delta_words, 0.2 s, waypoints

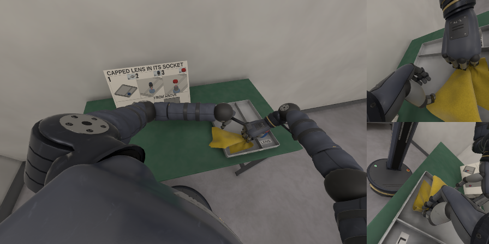R 342 610 296, 1 100 0, -98 0 -20, 0, tips 17 36 123, 22 48 125, 4 43 123, -12 47 121, -27 49 109. L 224 568 370, 0 100 0, -60 0 -80, 36, tips 15 -21 124, 21 -72 125, 4 -72 125, -13 -73 122, -27 -75 109. Base. Head 36 56. Camera 636, 0 83 56, 100 0 0

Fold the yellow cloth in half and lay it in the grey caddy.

R right 0t503531485i496480490m502494496r500500500l500500500 L right 0 tipaway 0 close 1t500500500i500500501m500500500r500500500l500500500 B500500500
